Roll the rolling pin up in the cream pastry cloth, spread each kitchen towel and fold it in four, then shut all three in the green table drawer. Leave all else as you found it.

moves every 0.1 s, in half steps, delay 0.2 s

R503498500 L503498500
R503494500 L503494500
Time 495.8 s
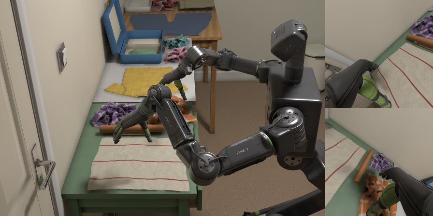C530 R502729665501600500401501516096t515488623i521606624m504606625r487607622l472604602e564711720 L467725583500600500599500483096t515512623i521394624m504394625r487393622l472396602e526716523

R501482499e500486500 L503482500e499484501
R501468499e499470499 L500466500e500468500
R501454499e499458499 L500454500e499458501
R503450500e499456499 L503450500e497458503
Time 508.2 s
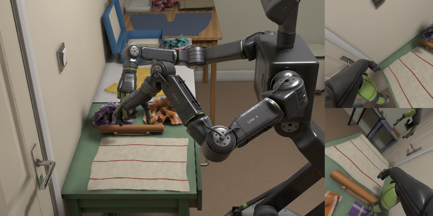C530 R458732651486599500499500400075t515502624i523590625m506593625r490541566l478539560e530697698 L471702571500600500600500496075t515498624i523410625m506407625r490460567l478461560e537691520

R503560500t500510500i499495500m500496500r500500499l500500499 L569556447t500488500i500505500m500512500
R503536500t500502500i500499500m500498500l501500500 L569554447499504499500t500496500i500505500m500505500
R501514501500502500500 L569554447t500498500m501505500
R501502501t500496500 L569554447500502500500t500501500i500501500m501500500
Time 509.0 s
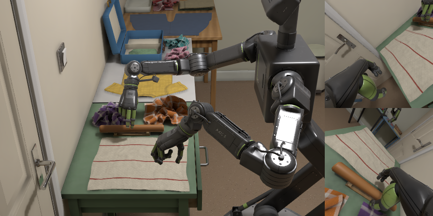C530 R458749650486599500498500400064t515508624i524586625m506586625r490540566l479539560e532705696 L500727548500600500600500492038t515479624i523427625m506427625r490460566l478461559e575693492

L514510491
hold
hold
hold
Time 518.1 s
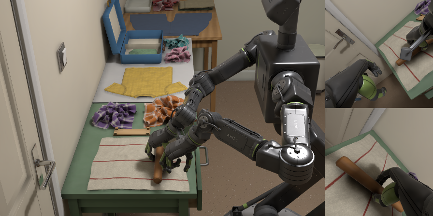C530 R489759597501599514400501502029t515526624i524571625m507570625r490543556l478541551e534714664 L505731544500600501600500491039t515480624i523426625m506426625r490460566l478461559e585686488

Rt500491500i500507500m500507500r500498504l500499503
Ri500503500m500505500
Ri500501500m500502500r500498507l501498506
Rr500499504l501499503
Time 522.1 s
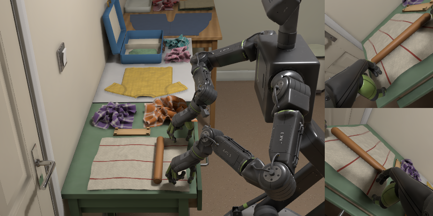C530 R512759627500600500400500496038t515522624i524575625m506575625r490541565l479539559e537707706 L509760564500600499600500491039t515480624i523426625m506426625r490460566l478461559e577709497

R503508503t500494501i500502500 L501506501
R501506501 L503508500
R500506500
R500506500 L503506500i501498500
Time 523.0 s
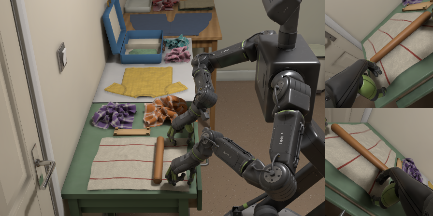C530 R512762627499600500400499496041t515519625i524575625m506574625r490540566l479539560e538709706 L509761564499600499600501491039t515480624i524426625m506426625r490460566l478461559e577709498

Rt500507500i500495500m500495500 Lt500495500i500504500m500504500
hold
Ri500495500m500495500 Lt500494500i500505500m500504500
Rt500506500i500495500m500495500 Li500505500m500504500
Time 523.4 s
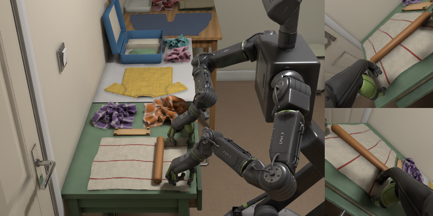C530 R512762627500600499400500495037t515521625i524572626m506572625r490540566l479539560e539709706 L509761564499600499600501491037t515480625i524427625m506428625r490460566l478461559e577709498

Rt500506500i500495500m500495500 Lt500494499m500504500
Rt500507500i500494500m500495500 L500508500500500500500t500493499i500505500m500504500
Rt500508499i500494500m500494500 Li500505500m500504500
Rt501508499i500494500m500494500 L503506500t500495500i500505500m500504500
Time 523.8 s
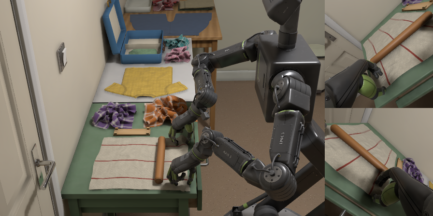C530 R512762627500600499400500495027t514525625i524566626m506566626r490540566l479539560e539709706 L509761564499600499600500491029t515477625i524431625m506433625r490460566l478461559e577709498

Rt501508499i500494499m500494499 Lt500496500i500506500m500504500
Rt500505500i500494500m500494500 Lt500496500i499506500m500504500
Rt500504500i500494500m500495500 Lt500495500i499506500m500504501
Rt500505500i500494500m500495500 Lt500495500i500507499m500504500
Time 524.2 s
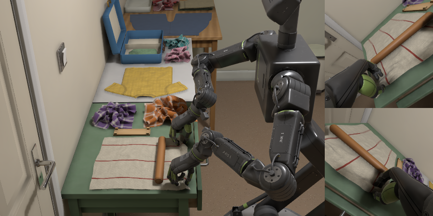C530 R511762627500600499400500495012t515533624i524559625m506559625r490540566l479539560e538709706 L509761564499600500600501491020t515472625i524436626m506438625r490460566l478461559e577709497

Rt500505500i500493500m500494500 Lt500495500i500502499m500505500
Rt500505500i500494499m500495500 Lt500495500m500506500
Rt500506500i500494499m500494500 Lt500495500m500505500
Rt500505499m500494499 Lt500494500m500506500
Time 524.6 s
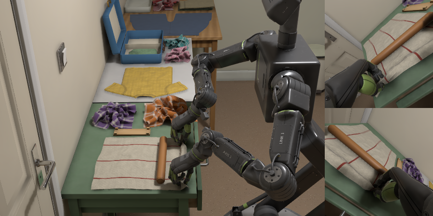C530 R511762627500600499400499495001t515537625i524552626m506553626r490540566l479539560e538709706 L509761564499600500600501491009t515466625i524440625m506444625r490460566l478461559e577709497

Rt501512496i497494498m499494497r500500499l500500499 Lt500493499m500506499
Rt503529487i495486494m498487492r500500497l500500498 Lt500492499i500499500m500506499
Rt505543477i492479490m498481488l501500497 Lt500491499
Rt506545474i491479489m497479487r500500497 Lt500493499m499502499
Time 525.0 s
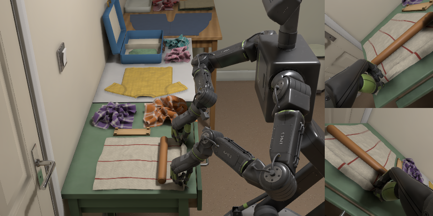C530 R511762627500600499400500495000t515538625i525551626m506551626r490540566l479539559e538709706 L509761564499600500600501491004t515463625i524440625m507449626r490460566l478461559e577709497

Rr500500497l501501497 Lt502480493i499508498m498510495r500500498l501500499
Rr500500497 Lt504465483i497516495m498517490r500500497l501499497
Ri492480489m498478486r500500497l500500498 Lt506457473i496520491m498523485r500500497
Rr500500497l500500498 Lt505459474i497516492r500500497l501500497
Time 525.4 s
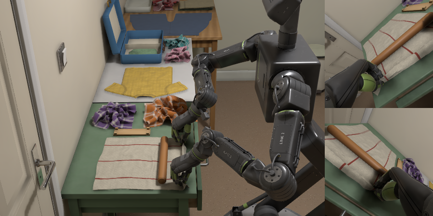C530 R512762627500600499400500495000t514539625i525548625m506551626r490540561l479540556e538709706 L509761564499600500600501491000t516459625i523444624m506449626r490460565l479461559e577709497

R502500504t507544474l500500498 L503502497m498522486r500500497l500500498
R503492506i492479489r500501498l500501498 L503494497r500500497l500500498
R502480504l500501498 L501482499r500500497l500500498
R502468504r499501498 L501468499r500500497l500499498
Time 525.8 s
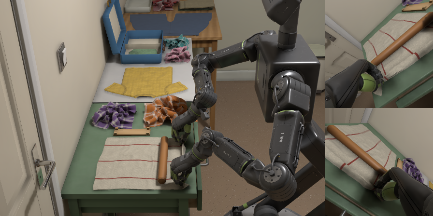C530 R512761627500600499400500495000t514540625i524549625m506551626r490540558l479540553e538709706 L509761564500600500600500491000t517457624i522444624m506451626r491460561l479460555e577709497

R502466504r499501499l500501499 L501464499l500499498
R503470506 L503468500r499499498l500499498
R504478504r500502499 L501478501
R502488504 L500488500l500499499
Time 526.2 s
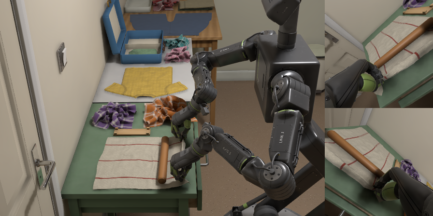C530 R512756627500600499400500495000t514539625i525548625m506551626r490542557l478542551e537707706 L509755564500600500600500491000t518457624i522444624m506451626r491460558l479460552e576707497

Lr500499499
hold
Lr500498499
R497496503 L500494500
R490490504 L492488500
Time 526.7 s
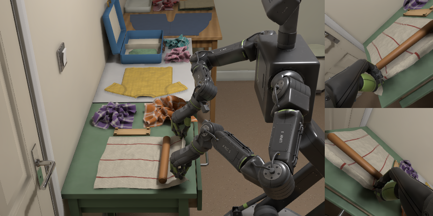C530 R512754627500600499400500495000t514539625i525548625m506551626r490543556l478542551e537706706 L509753564500600500600500491000t518457624i522444624m506451626r490458556l478458551e576707497

R476480505 L479480502
R462472505e490476502 L466472501
R451472505e487470499 L453474500
R441478504 L443480501
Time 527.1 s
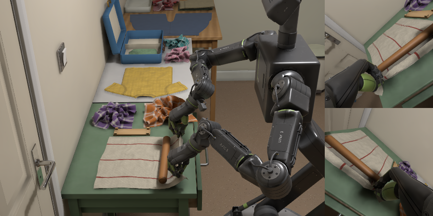C530 R508751627500600499400500495000t514539625i525548625m506551626r490543556l478542551e536705706 L506751564500600500600500491000t518457624i522444624m506451626r490457556l478458551e574707497

R438490504 L441490501
R438500504 L439500500
R442510506 L443510501
R452522507 L452520501
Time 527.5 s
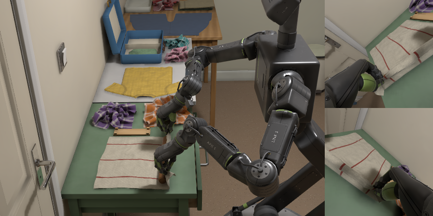C530 R495748627500600500400500496000t514539625i525548625m506551626r490543556l478542551e534700705 L494748564500600500600500491000t518457624i522444624m506451626r490457556l478458551e567709501

R461530507 L460528501
R468532505 L467532499
R475528503e498504493 L476528499
R482520505 L486522500
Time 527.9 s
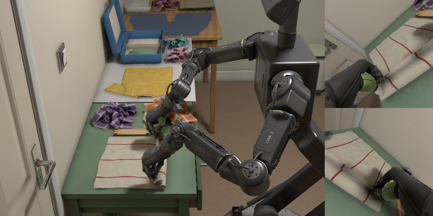C530 R485753628500600499400500495000t514539625i525548625m506551626r490543556l478542551e534702703 L483753565500600500600500491000t518457624i522444624m506451626r490457556l478458551e562712507

R490510504 L492512500
R499504504
hold
hold
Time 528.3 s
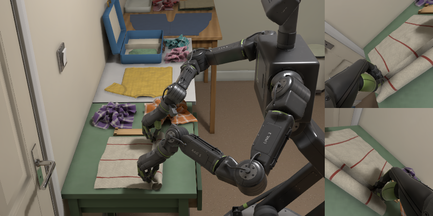C530 R481757628500600499400500495000t514539625i525548625m506551626r490543556l478542551e533702702 L480757565500600500600500491000t518457624i522444624m506451626r490457556l478458551e560714509

R499500504t506540478i493483491m498482488r500500501 L500500500t503465479i498515493m498518488
Rt503519491i498498498m500497495r500499502l500499501 L497500500t500485492i500503498m499502495r500502503l501502502
R496502504t501493499i500516501m500514499r500499505l500499504 L494502500t498511499i501490501m500484499r500501505l500501504
R490502504t501482500i500520500m500519500r500498505l501498505 L492502500t497522501i501486502m500479500r500501506l500501505
R489502503t500477501i499519499m500519501 L489500500t496526501i500486501m501479501r500501504l500501504
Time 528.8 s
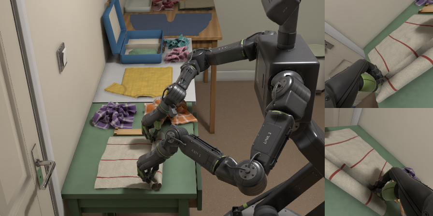C530 R481757628500600499400500495000t514541624i525550625m507552625r490543557l478542551e533703702 L479757565500600500600500491000t518456624i523443624m506450625r490458557l478459552e560715509

R490500502t500485501i499511500m500509501r500500502l500500502 L490500502t497521501i500493501m500490501r500500502l500500502
R492500500t500492500i499503500m500502500r500500502l500500502 L490496502t498513500i500499500m500498501r500500502l500500502
R492494500t500496500m500499500r500500502 L492488503t499507500r500500502
R493482502m500499500r500500502l500500502 L492474503t500503500r500500502
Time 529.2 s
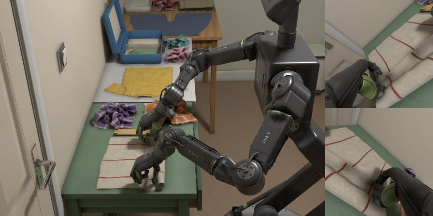C530 R478758628500600500400500496035t515523624i524572625m507573625r490541562l479540556e533703701 L477758564500600499600500491037t515480624i523428625m506427625r490459563l478460557e559715510

R493470502t500501500r500500502 L494462503t501495501r500500502l501500501e487482499
R496458504t500503500 L502456510500500503500t501492501r500501501
R499452513500498500500r500499501 L512456522500498508500t501493500r500501501
R504452534500494500500r500499501l501499501 L532466544502496518500l500501501
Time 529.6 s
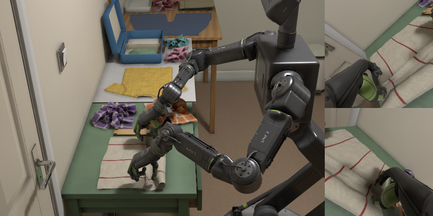C530 R476755628500600500400500496037t515519624i524572625m506572625r490541565l478540559e532701701 L475754565500600500600500491042t514485624i524429625m506428626r490459565l478460559e557713511

R507454554499492501500 L551480565501496525500
R512456575500488500500e526470572 L563490576501494528500
R516458587500486500500e537466583 L563494576502494530500
R518460594500486500500 L548494560502496524500
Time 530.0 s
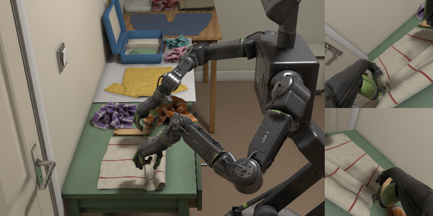C530 R476745634500600499400500492035t515522624i524571625m506572625r490540566l479539560e534696708 L481747573487599500599513493035t515478624i524429625m506428626r490460566l478461560e558715511

R518460594500484500500 L532496539502496516500
R518462594500484500500 L516498518502498507500
R518460592500486500500
R516462587503486500500
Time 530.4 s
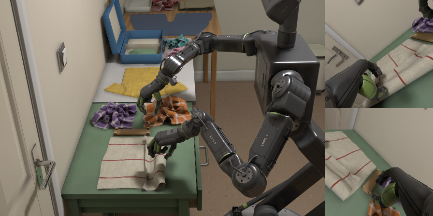C530 R480737654500600499402500481035t515522624i524571625m506572625r490540566l479539560e544690726 L490746586470595501595530498035t515478624i524429625m506428626r490460566l478461560e561723516

R515466577503486500500
R511474558500490500500
R508482538500494500500
R505490518
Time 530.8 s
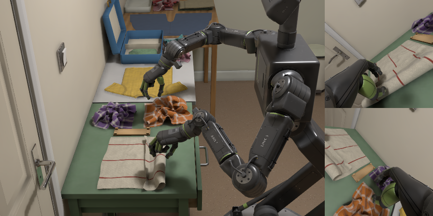C530 R483729673499600500404499470035t515522624i524571625m506572625r490540566l479539560e557684739 L491746586469595501595531498035t515478624i524429625m506428626r490460566l478461560e561724516

hold
hold
hold
hold
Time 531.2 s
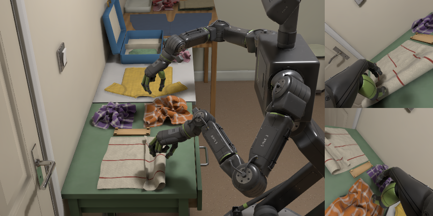C530 R484727679499600500405499468035t515522624i524571625m506572625r490540566l479539560e561683742 L491746586469595501595531498035t515478624i524429625m506428626r490460566l478461560e561723516

R503500497 L501500499
hold
L503500497
hold
hold
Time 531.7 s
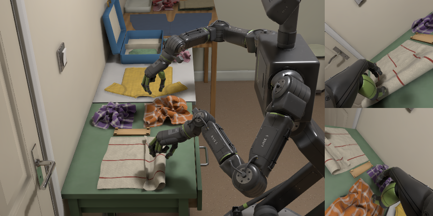C530 R484727678499600500405500468035t515522624i524571625m506572625r490540566l479539560e561683742 L491746586469595501595531498035t515478624i524429625m506428626r490460566l478461560e561724516

hold
Lt504498500i500496500
Lt528484498i502477499m500488502r500500505l501500501
Lt548464485i503454492m500458501r498493532l500500514
Lt545447469i502446481m499439490r494453553l492477540
Lt518440457i501459477m498444480r491408532l482435536
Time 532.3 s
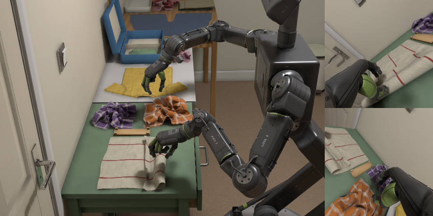C530 R484727678499600500405500468035t515522624i524571625m506572625r490540566l479539560e561683742 L491746586469595501595531498036t525474625i524420626m506425627r490460568l479461560e561724516

Lt493453464i500478483m498463477r494412499l481424510
Lt486474480i500490492r500450482l488446486
Lt489491495i500494494m500492492r501485489l498480488
Lt494497500i500496496m500496496r501492492l501492493
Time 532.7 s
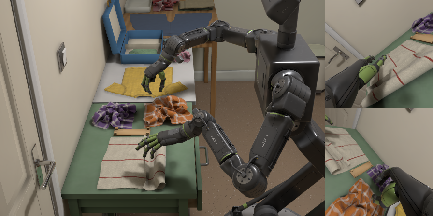C530 R484727678499600500405500468035t515522624i524571625m506572625r490540566l479539560e561683742 L491746586469595501595531498032t568407581i527363603m504355610r481376614l462402602e561723516

L507504504499500501500i500500499m500498498r500493493l501495495
L517516514500500506500r500495495l500496496
L532534528500500511500t499499499
L548554543499500516500t501500499i500497496e529542525
